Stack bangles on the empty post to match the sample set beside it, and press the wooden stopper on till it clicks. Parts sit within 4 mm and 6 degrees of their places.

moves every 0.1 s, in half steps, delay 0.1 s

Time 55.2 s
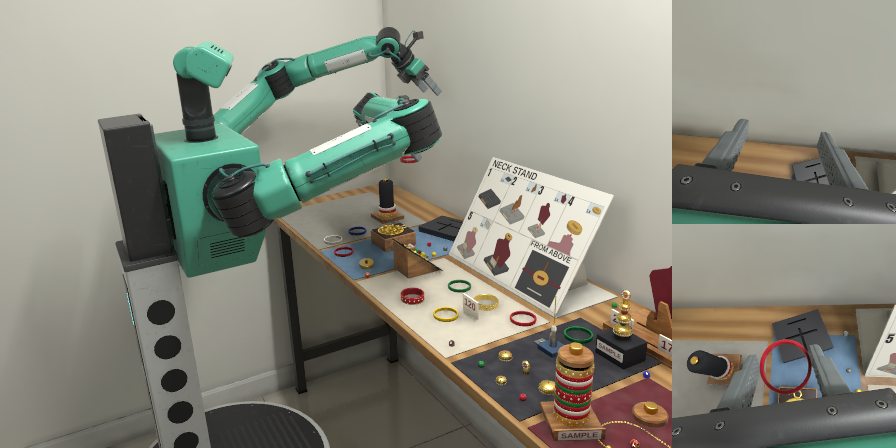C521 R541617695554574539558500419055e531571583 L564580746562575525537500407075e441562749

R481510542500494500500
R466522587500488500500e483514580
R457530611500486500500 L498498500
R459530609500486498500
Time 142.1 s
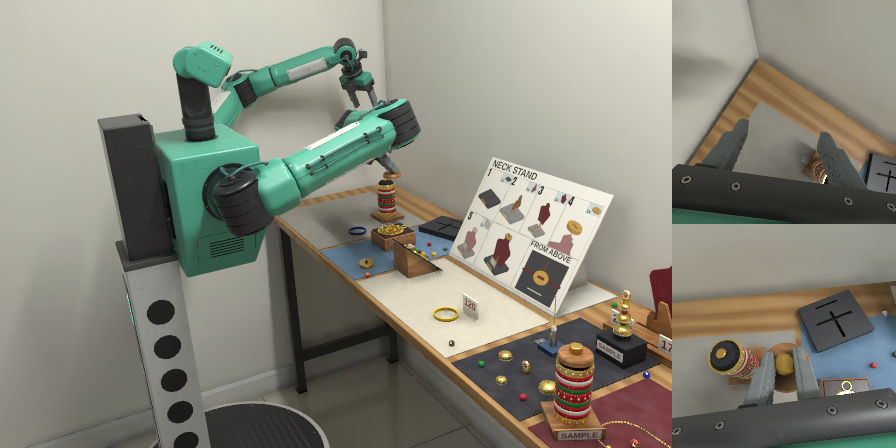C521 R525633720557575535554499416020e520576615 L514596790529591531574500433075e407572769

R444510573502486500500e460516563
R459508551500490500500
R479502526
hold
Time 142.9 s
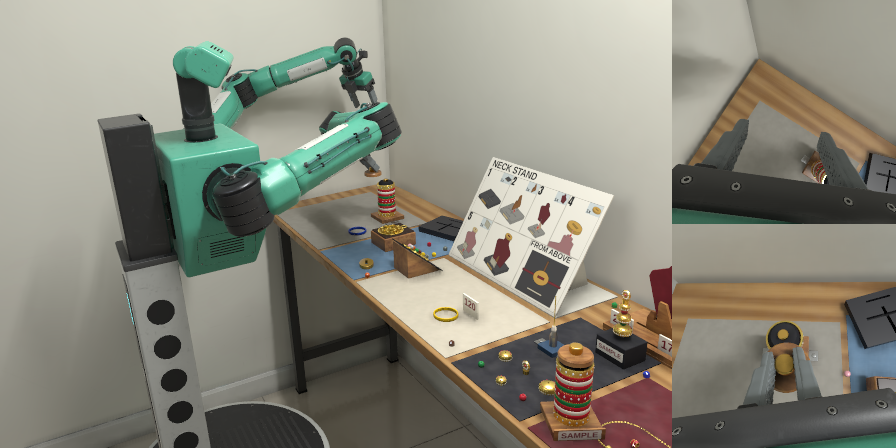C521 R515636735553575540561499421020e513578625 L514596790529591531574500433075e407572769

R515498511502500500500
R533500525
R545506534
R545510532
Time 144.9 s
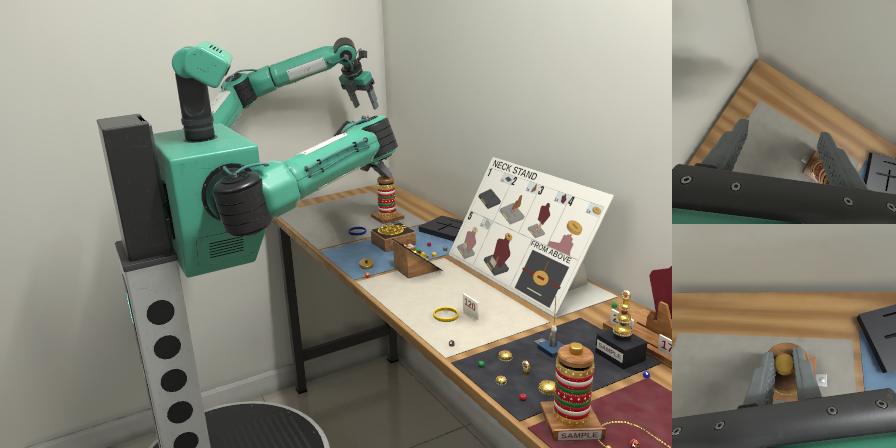C521 R525644743554573542561500421020e511587630 L513596790529590531574500433075e407572769

hold
hold
R498512499
R498504499
R498498499
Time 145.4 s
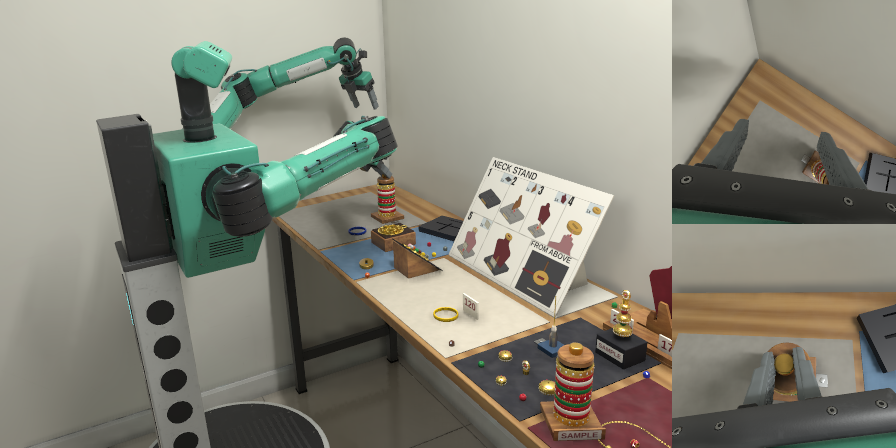C521 R525644743553574542561500421020e511587630 L513596790529591531574500433075e407572769

R498492499
hold
hold
hold
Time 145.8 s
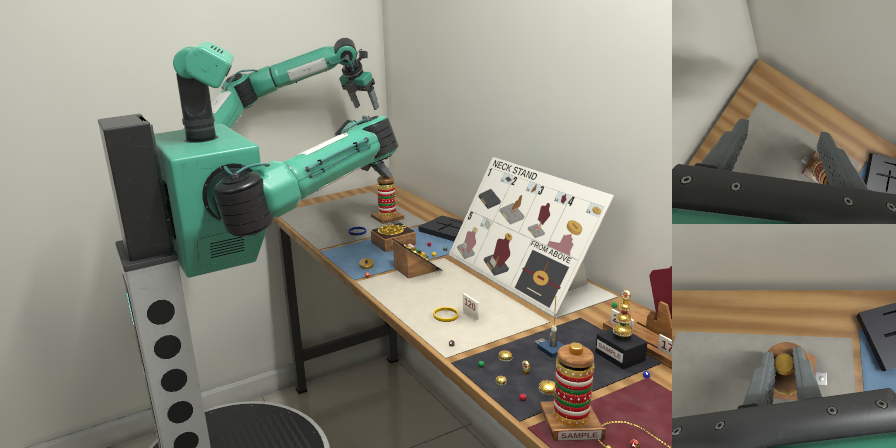C521 R525644743552575541561500421020e511587630 L514596790529591531574500433075e407572769

hold
hold
R499496496500500500500
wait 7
R499498496500500500540
hold
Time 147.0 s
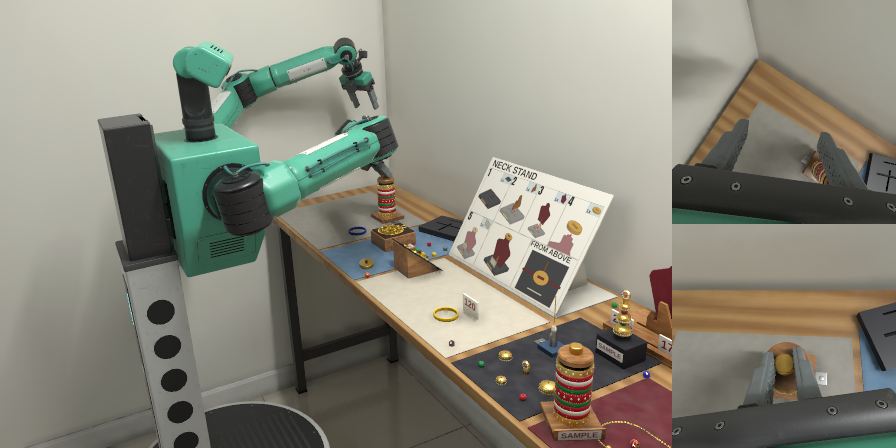C521 R525644743552575541561500421026e511587630 L513596790529591531574500433075e407572769

hold
hold
R498492499
R495468497502500500500
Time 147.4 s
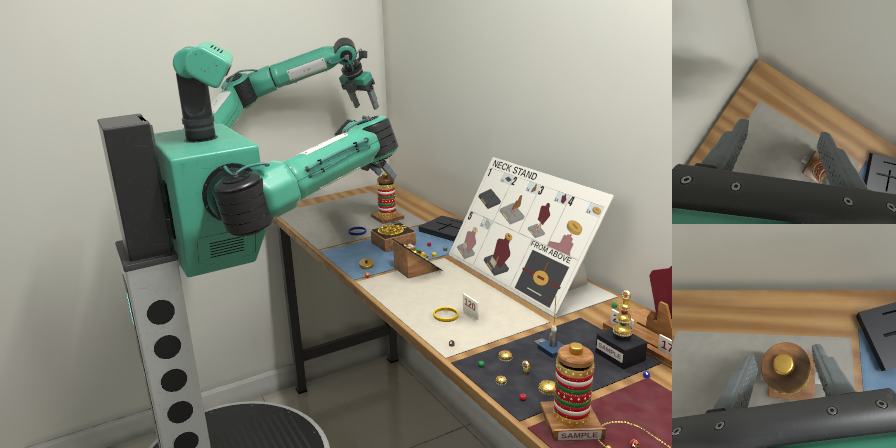C521 R525644743552575540561500421060e511587630 L514596790529591531574500433075e407572769

R490440492
R476422477
R458420465
R441430453
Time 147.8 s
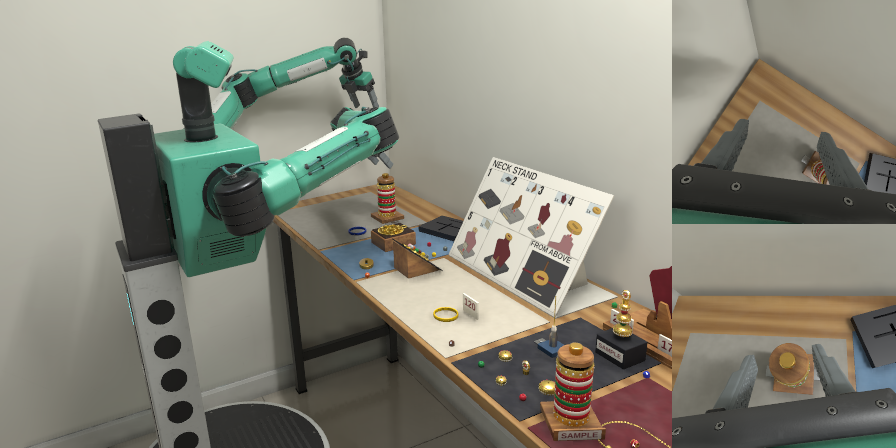C521 R520630739552575541561500421060e512579626 L513596790529591531574500433075e407572769

R429446443
R423464436
R423476438
R438488449
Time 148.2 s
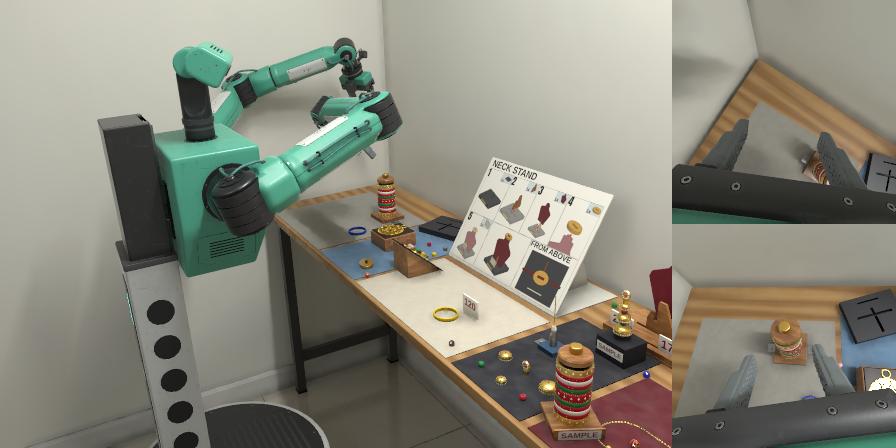C521 R505622727553574541561501421060e514570620 L513596790529591531574500433075e407572769

R454494464e497482495
R476498479
R492500492
hold
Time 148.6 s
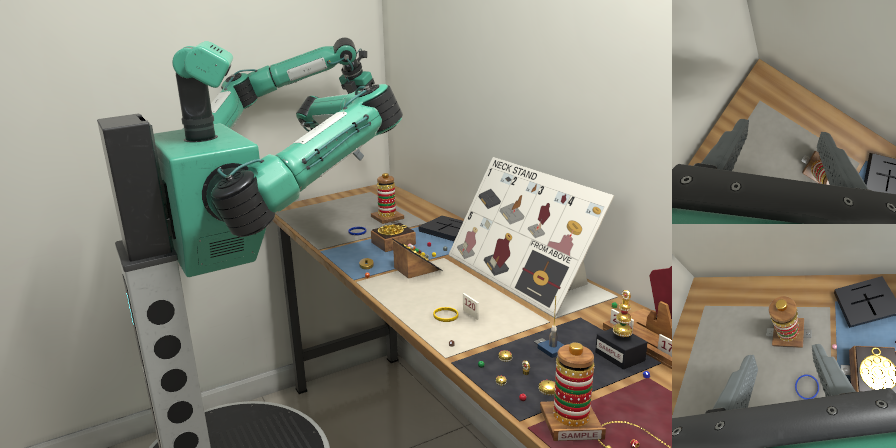C521 R499621723553574541561501421060e514567619 L513596790529591531574500433075e407572769

hold
hold
hold
hold
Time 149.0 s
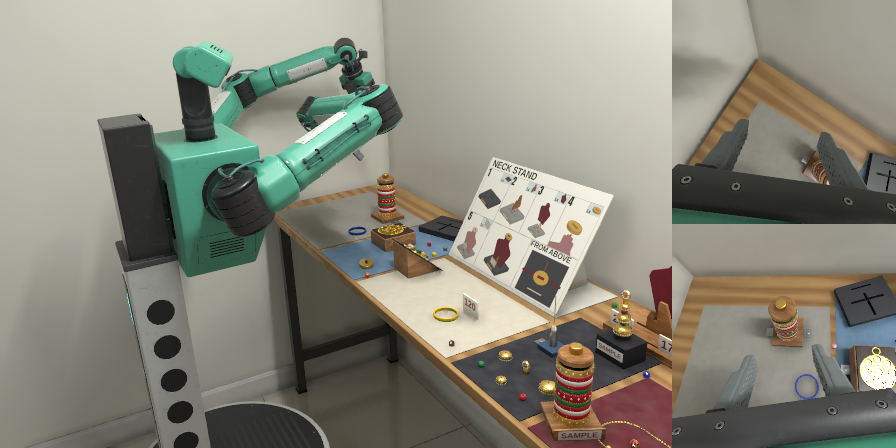C521 R499621723552575541561500421060e514567619 L513596790529591531574500433075e407572769

hold
hold
hold
hold
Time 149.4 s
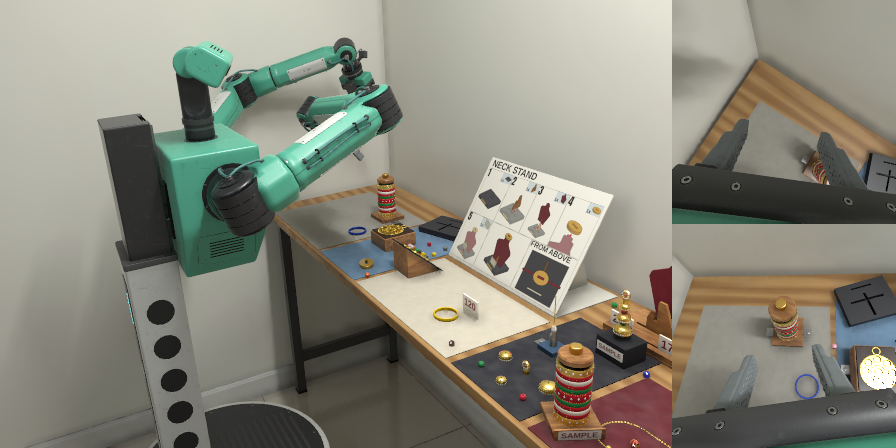C521 R499621723552575541561500421060e514567619 L513596790529591531574500433075e407572769

done
